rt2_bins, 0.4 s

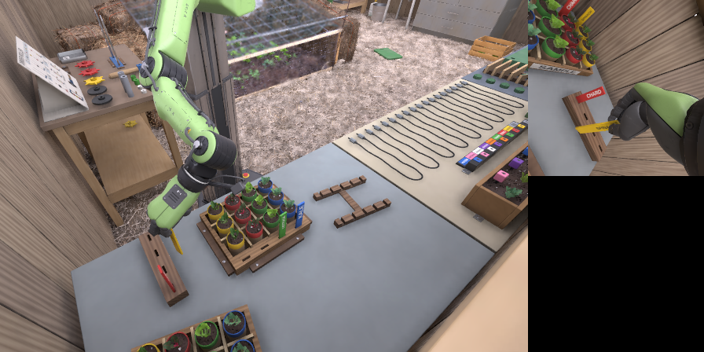R 335 -656 983, -44 -2 -90, -5 -100 4, 0, tips 15 38 124, 24 53 125, 6 53 125, -10 43 56. Base. Camera 711 -844 1485, -38 61 -69, 86 52 -2

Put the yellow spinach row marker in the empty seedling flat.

0 127 128 128 128 128 128 255 128 128 128 128 128 128 128 128 128 128 128 128 128 128 109
